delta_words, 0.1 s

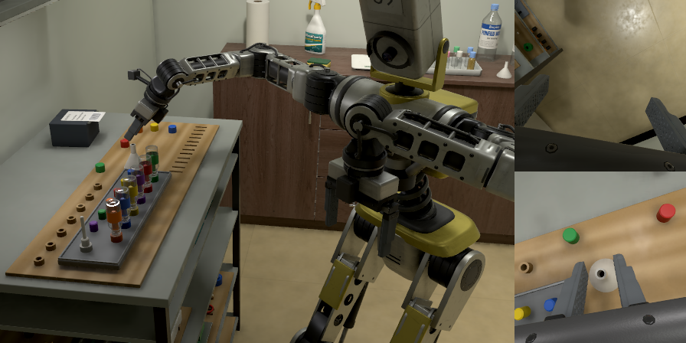R -325 630 1487, -56 82 13, 22 0 98, 30. L 174 547 868, 0 100 0, 63 0 -78, 110. Base. Camera 1607, 0 45 90, 100 -1 0

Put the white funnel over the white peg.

R down 5 near 1 tipaway 0 B500500500
